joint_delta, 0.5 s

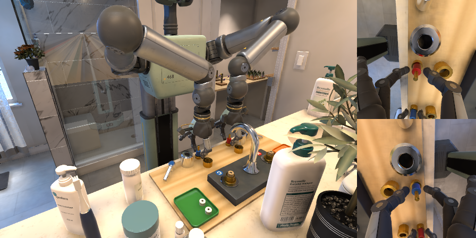R joints 111 20 -117 125 -62 8 13, 375 -71 40, -6 0 -100, -100 2 6, 29, tips 0 -24 145, 23 101 130, 0 23 147, -23 100 131. L joints 116 20 -124 127 -56 10 10, 376 91 42, -7 1 -100, 100 -2 -7, 28, tips 0 24 145, 23 -100 131, 0 -22 147, -23 -99 132. Torso joints 756. Base. Camera 863 -468 467, -77 48 -41, 53 85 -1

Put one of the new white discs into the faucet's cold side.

R575545535496463594427498t500500500i500501499m500499500r500501498 L594489553508491610514501t500501500i500498498m500500500r500498498 B500500500
